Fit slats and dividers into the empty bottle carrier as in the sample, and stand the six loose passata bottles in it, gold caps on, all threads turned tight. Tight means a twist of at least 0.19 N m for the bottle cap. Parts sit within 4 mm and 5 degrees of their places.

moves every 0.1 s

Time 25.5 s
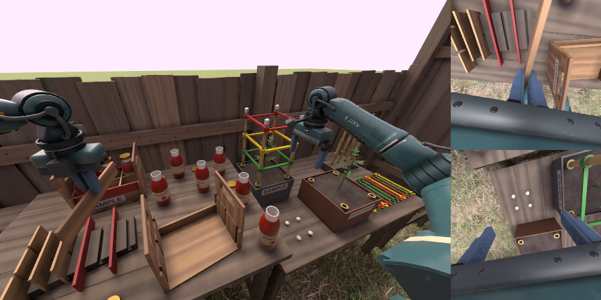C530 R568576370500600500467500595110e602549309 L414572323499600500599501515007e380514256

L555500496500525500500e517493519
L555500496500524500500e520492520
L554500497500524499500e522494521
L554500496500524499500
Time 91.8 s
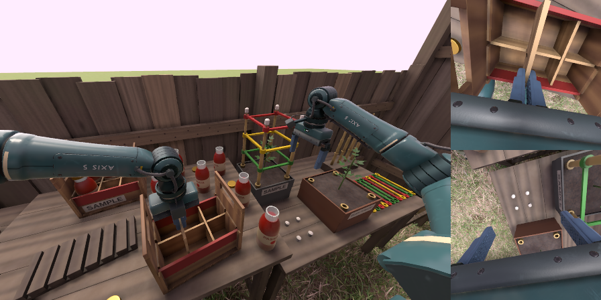C530 R568576370500600500467500595110e602549309 L464603319500600500589500546005e405520281

L500519500
L500522500
L500524500
L500525500
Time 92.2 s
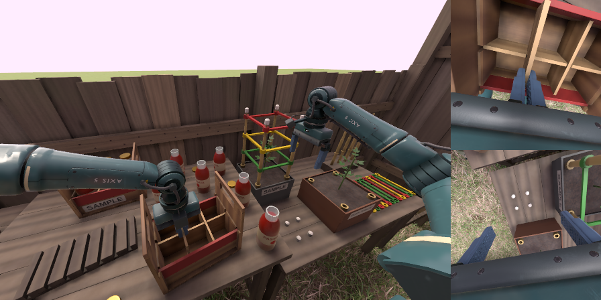C530 R568576370500600500467500595110e602549309 L464612319500600499589500546005e406524283

L500525500
L500524500
L500520500
L501514500
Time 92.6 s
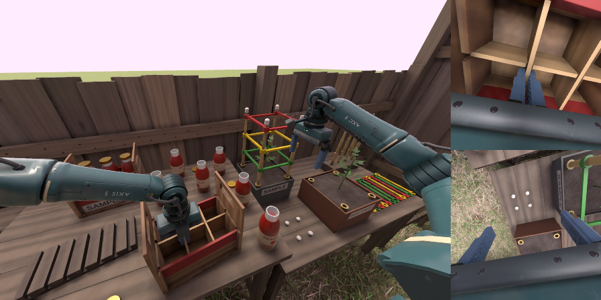C530 R568576370500600500467500595110e602549309 L464622319500600499589500546005e407530285

L500507500
hold
hold
L500504500500500500521
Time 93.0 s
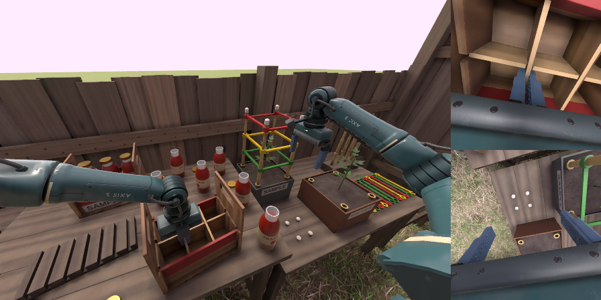C530 R568576370500600500467500595110e602549309 L464622319500600500589500546005e407531286

hold
hold
hold
L500497500
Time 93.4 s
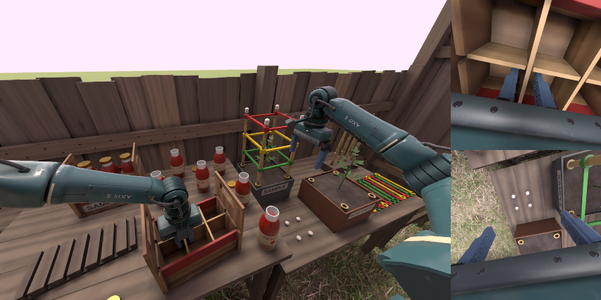C530 R568576370500600500467500595110e602549309 L464623319500600500589500546026e407532286

L500489500
L500478500
L499465501e496478493
L498457503500500500505e496474491
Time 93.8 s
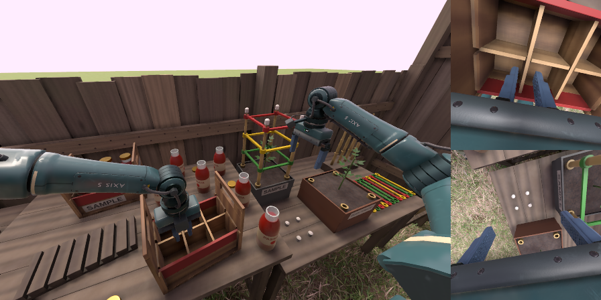C530 R568576370500600500467500595110e602549309 L464612320500600500589500546026e406526284

L490457513503501502500
L482464524506502504509
L474475535509502505500
L470486541511503505507
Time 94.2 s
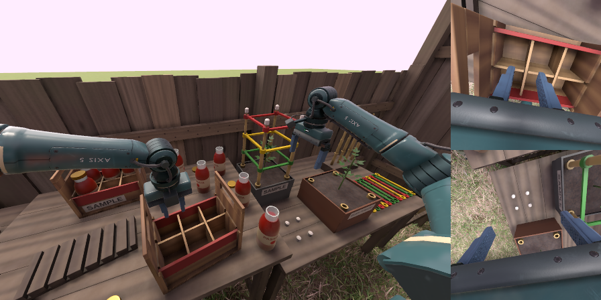C530 R568576370500600500467500595110e602549309 L455598331495599510590500544041e404518280

L468491544512503505500
L468491544512503506506
L468491544512503506500
L468491544512503505507
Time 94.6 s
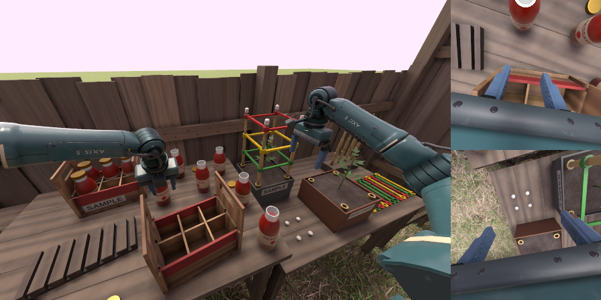C530 R568576370500600500467500595110e602549309 L442594350488595528592500539054e403519280

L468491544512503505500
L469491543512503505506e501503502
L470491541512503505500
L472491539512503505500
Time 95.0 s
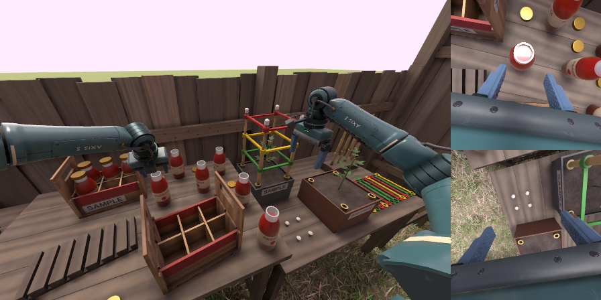C530 R568577370500600500467500595110e602549309 L429590369483588544594501535063e403521281

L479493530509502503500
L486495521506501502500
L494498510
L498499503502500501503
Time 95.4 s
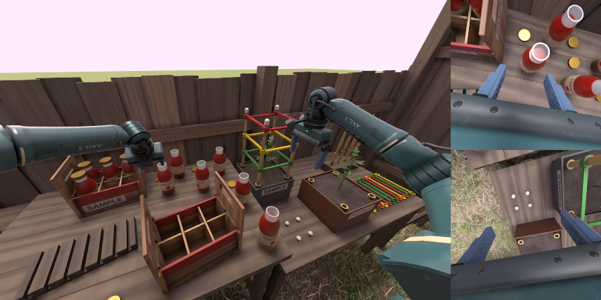C530 R568577370500600500467500595110e603549309 L424589376481584551594500534063e403524282

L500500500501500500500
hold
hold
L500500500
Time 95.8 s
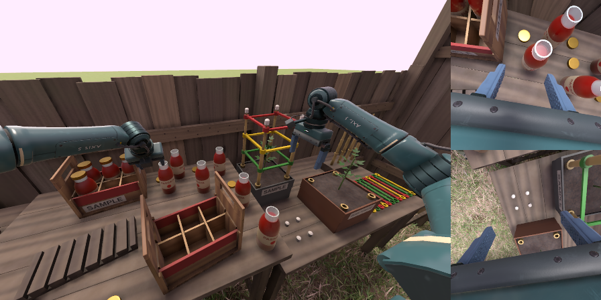C530 R568577370500600500467500595110e602549309 L424589376482584552594500534066e403523282

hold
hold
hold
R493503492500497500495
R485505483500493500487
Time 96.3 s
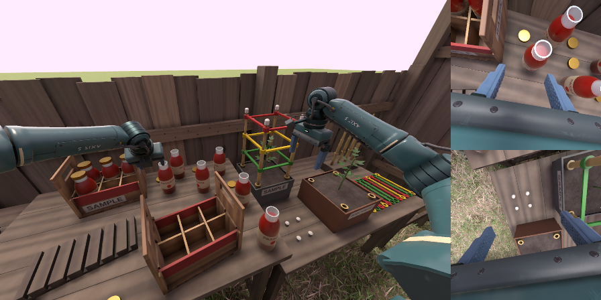C530 R567577369500600500466500594106e603549308 L423589376482584551594500534066e403523282

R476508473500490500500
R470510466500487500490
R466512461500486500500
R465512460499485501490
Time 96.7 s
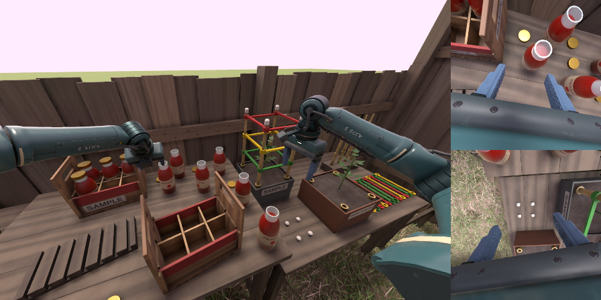C530 R555581355500600501450500586087e606551305 L423589376482584551594500534066e403523282

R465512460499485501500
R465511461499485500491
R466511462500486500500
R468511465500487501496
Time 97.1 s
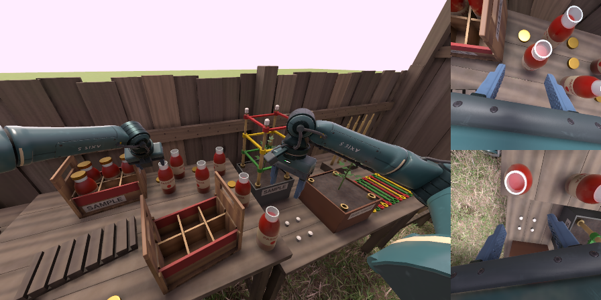C530 R540586338501600501432500573070e604553306 L424589376482584551594500534066e403523282

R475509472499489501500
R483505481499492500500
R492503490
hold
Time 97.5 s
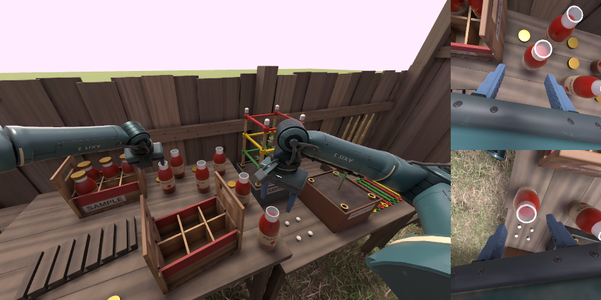C530 R532589329500600500424500565066e601555309 L424589376482584551594500534066e403523282

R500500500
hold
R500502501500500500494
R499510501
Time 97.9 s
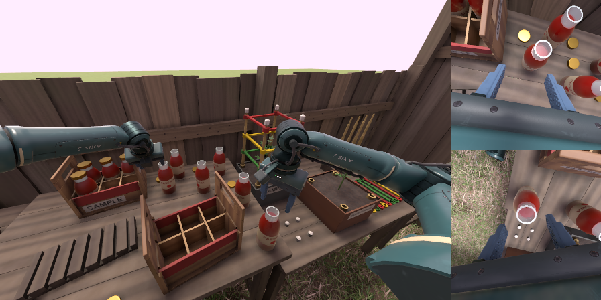C530 R532590330500600500424500565060e601555309 L424589376482584551594500534066e403523282

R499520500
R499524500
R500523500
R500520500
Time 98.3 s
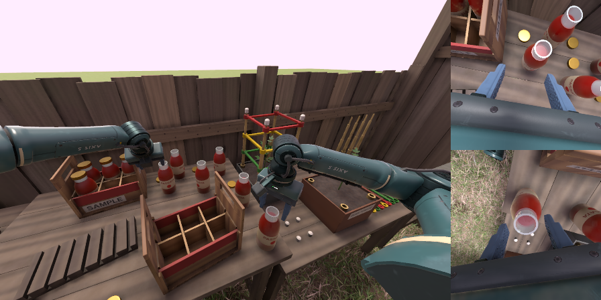C530 R532600330500600500424500565060e602558307 L424589376482584551594500534066e403523282

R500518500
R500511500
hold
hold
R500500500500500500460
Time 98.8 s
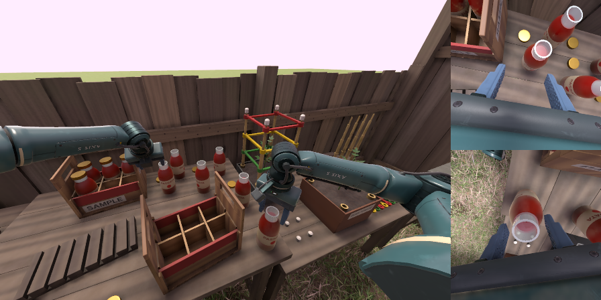C530 R532604330500600500424500565060e603560307 L423589376482584551594500534066e403523282

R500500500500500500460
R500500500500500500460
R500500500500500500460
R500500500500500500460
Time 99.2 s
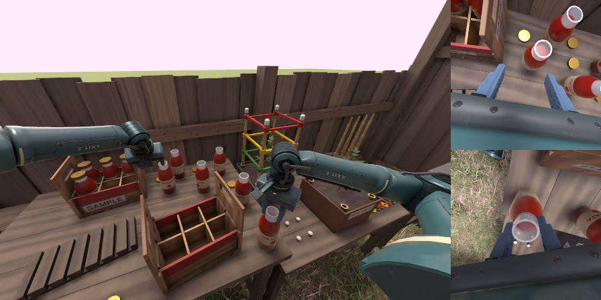C530 R532604330500600500424500565039e603560307 L423589376482584551594500534066e403523282

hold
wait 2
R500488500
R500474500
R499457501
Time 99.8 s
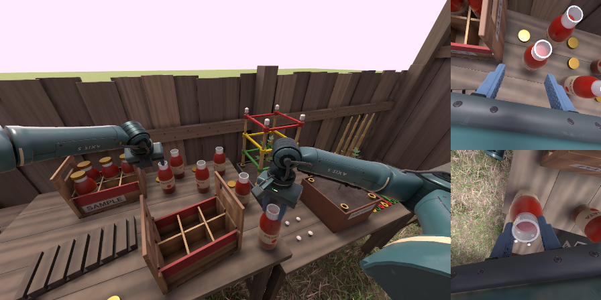C530 R532599329500600500424501565039e602558307 L423589376482584551594500534066e403523281

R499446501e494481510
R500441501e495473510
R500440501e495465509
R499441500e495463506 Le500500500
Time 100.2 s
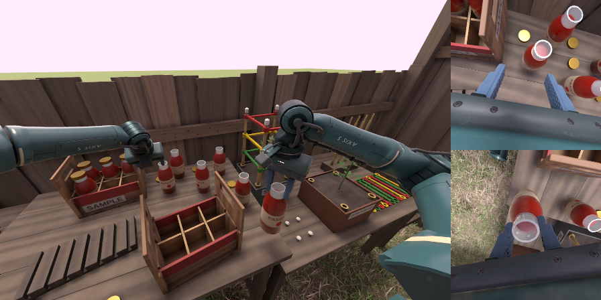C530 R532576330500600499424501565039e599548311 L423589376482584551594500534066e403523281

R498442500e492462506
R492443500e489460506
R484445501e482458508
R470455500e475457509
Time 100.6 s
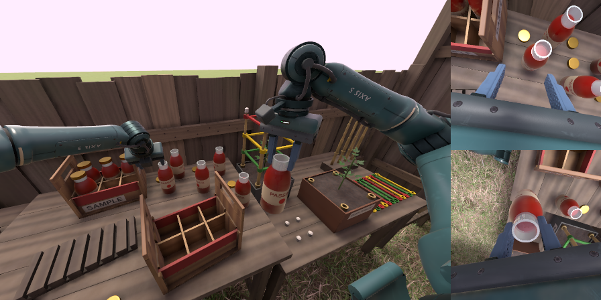C530 R529552329500600499424501565039e594531315 L423588376482584551594500534066e403523282

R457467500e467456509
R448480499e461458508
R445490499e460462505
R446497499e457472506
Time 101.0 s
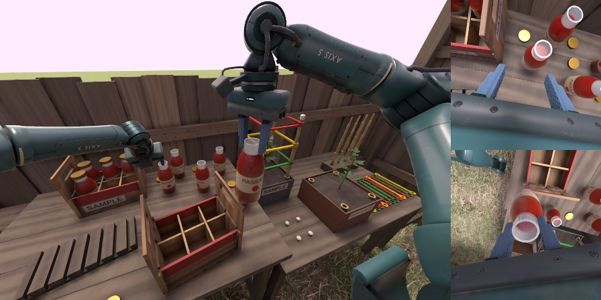C530 R508543329500600499424501565039e578513318 L424588376482584551594500534066e403523282

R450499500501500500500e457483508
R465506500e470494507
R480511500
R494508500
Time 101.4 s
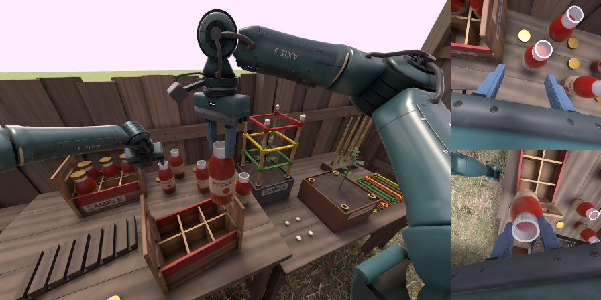C530 R493546329500600500424500565039e565509321 L424589376482584551594500534066e403523282

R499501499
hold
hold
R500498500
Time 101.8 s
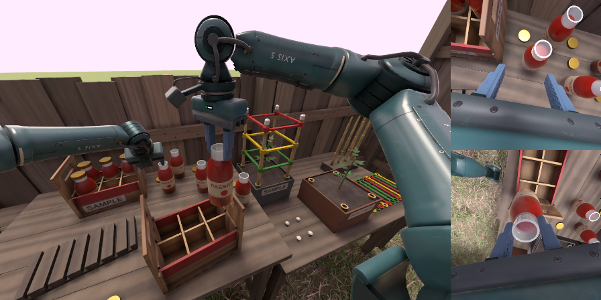C530 R492547329500600500424500565039e564509321 L424588376482584551594500534066e403523282

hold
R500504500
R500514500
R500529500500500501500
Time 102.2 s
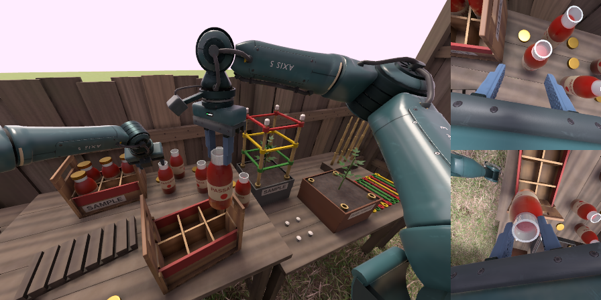C530 R492552329500600500424500565039e565511322 L424588376482584551594500534066e403523282

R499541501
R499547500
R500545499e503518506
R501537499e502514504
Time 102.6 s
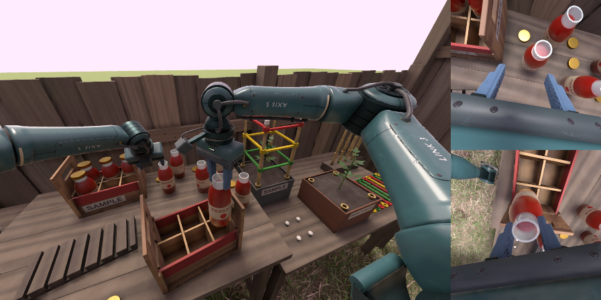C530 R492572329499600500424499565039e567520325 L424588376482584551594500534066e403523281

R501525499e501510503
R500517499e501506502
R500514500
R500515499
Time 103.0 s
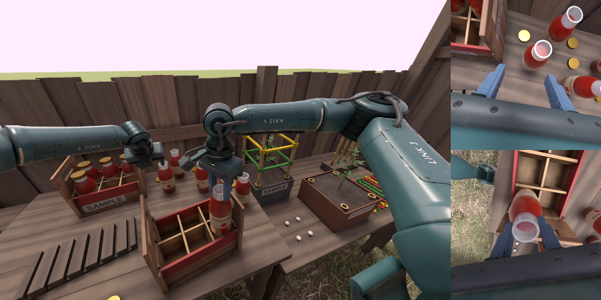C530 R492581330499600500424499565039e567524326 L423588376482584551594500534066e403523282

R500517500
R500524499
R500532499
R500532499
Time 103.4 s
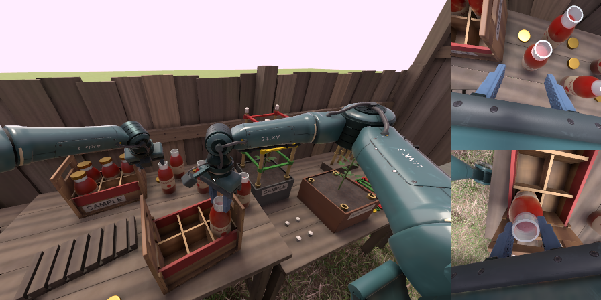C530 R492594329499600500424499565039e567529328 L423588376482584551594500534066e403523282

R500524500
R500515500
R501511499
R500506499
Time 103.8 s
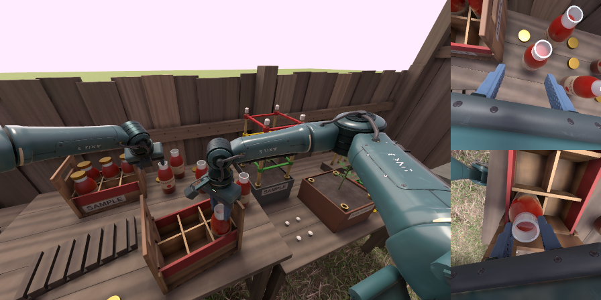C530 R492601330499600500424499565039e566534329 L424588376482584551594500534066e403523282

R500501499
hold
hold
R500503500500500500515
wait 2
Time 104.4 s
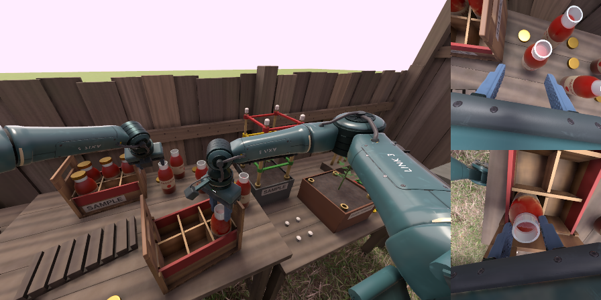C530 R492601330499600500424499565048e566534329 L424588376482584551594500534066e403523282

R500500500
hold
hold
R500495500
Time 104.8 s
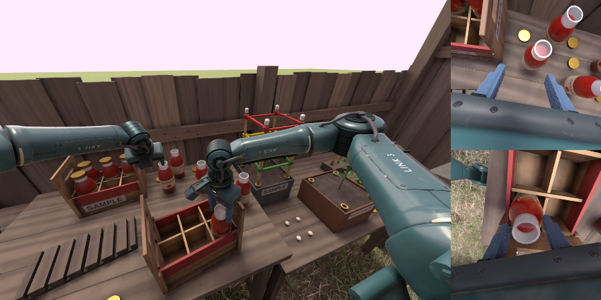C530 R492601329499600500424499565054e566534329 L424588376482584551594500534066e403523282

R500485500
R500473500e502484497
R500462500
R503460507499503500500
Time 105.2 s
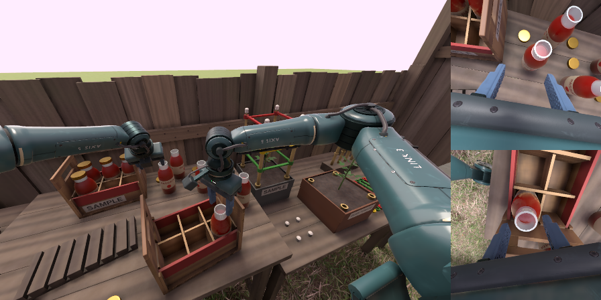C530 R492591329499600501424499565054e567528328 L423588376482584551594500534066e403523282

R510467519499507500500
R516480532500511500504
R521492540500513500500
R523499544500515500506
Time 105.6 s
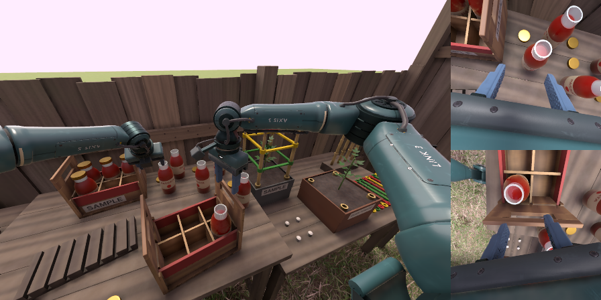C530 R498581341499600500434499575058e572526326 L424589376482584551594500534066e403523282

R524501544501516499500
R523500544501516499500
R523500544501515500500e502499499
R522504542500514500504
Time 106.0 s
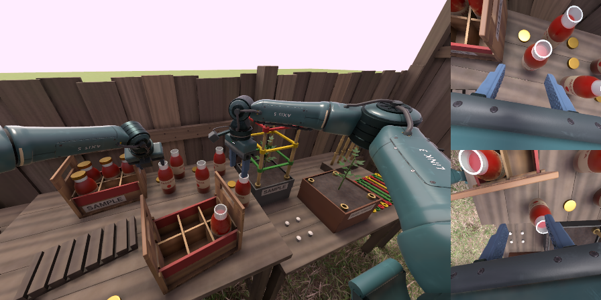C530 R508581360499600500453499588061e575527325 L424588376482584551594500534066e403523282

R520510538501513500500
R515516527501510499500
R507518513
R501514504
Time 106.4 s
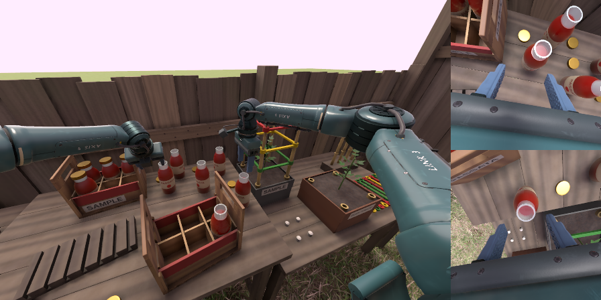C530 R514587372500600500467499594065e574530326 L423588376482584551594500534066e403523282

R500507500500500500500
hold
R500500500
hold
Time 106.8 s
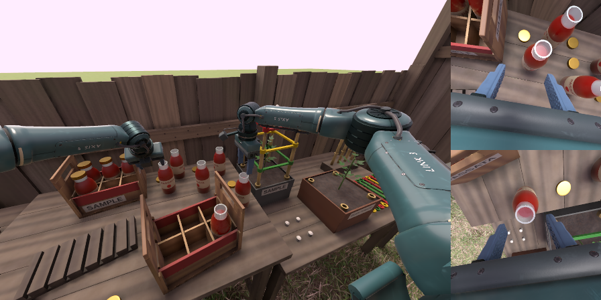C530 R515589372500600500467499594065e574531326 L423588376482584551594500534066e403523282

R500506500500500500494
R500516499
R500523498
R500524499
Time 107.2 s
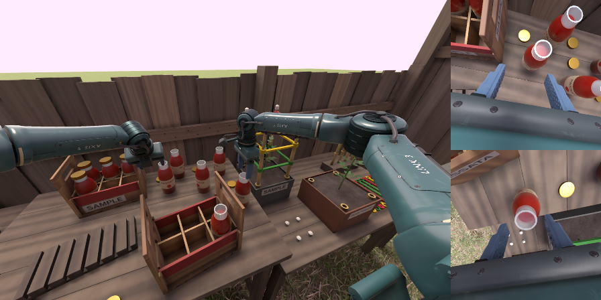C530 R514596372500600500467500594059e574533326 L424588376482584551594500534066e403523282

R500522500
R500520500
R500515499
R500507500
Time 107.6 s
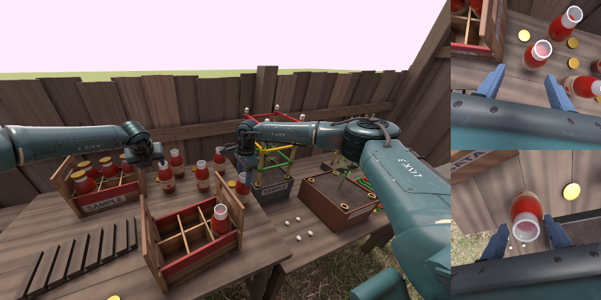C530 R514603372500600500467500594059e574537327 L424588376482584551594500534066e403523282

hold
hold
R500500500500500500460
R500500500500500500460
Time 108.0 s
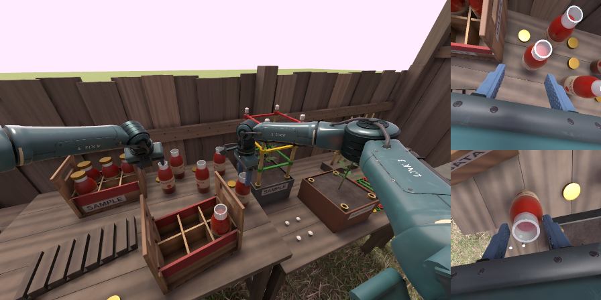C530 R514603372500600500467499594052e574537327 L424588376482584551594500534066e403523282

R500500500500500500460
R500500500500500500460
R500500499500500500461
hold
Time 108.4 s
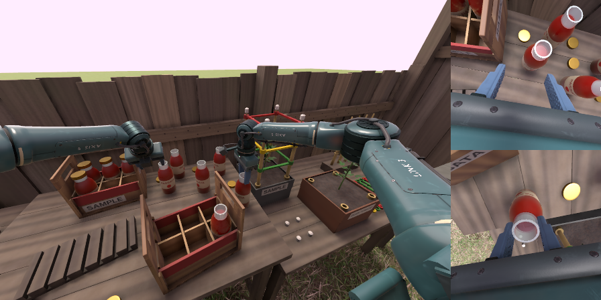C530 R514603372500600501467499594038e574537327 L424588376482584551594500534066e403523282

hold
R500500500
hold
hold
hold
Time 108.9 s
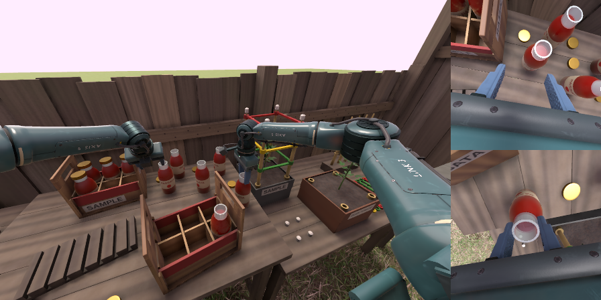C530 R514603372500600501467499594038e574537327 L424588376482584551594500534066e403523282

R500488500
R500474500
R499456501501500501500
R499444500
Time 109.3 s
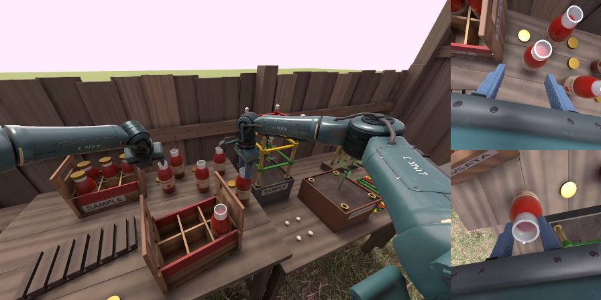C530 R515594372500600500467500594038e574534326 L424588376482584551594500534066e403523281

R499439500e498474496
R499440500e496474496
R499442499e494476496
R497442497501498500500e492477496
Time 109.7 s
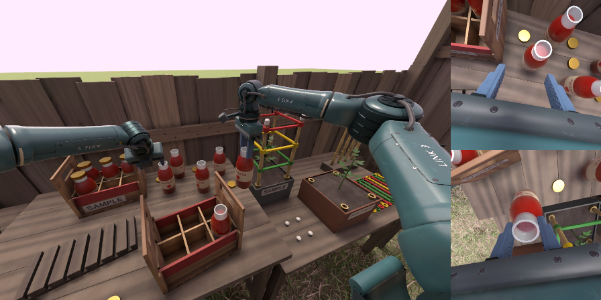C530 R514569372500600500467500594038e572523324 L423588376482584551594500534066e403523281

R492443492501495500500e490477495
R487447485501491500500e489477495
R480455475500486501500e489480495
R474465467500481501500e489483496
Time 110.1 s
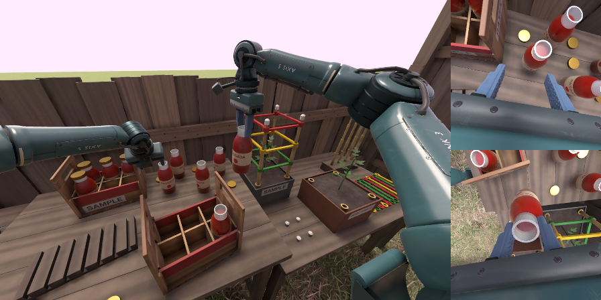C530 R509548365499600501454499589038e568514323 L423589376482584551594500534066e403523281

R469479460500477500500e490488497
R466489457500475500500e489492499
R466496455500474500500e486494500
R466498456500474500500e484495500
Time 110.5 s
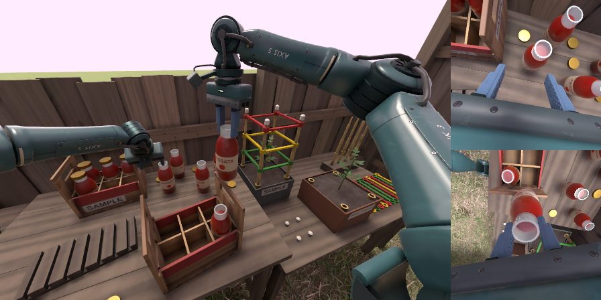C530 R495542347499600501426499567038e563510322 L424589376482584551594500534066e403523282

R465498455500474500500e479494501
R466498456500475500500e476494501
R467498456500475500500e474494500
R469499460500477500500e474495499
